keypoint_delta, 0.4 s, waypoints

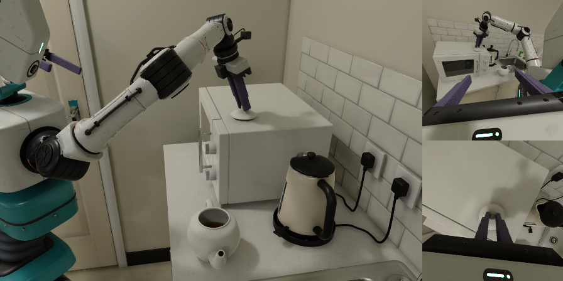R 101 359 973, 32 93 18, 49 0 -87, 18. L -464 248 1010, 89 32 -33, -24 -30 -92, 128. Camera 671, 0 45 90, 100 1 0

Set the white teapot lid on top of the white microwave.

R500501500488500523513500477 L500500500
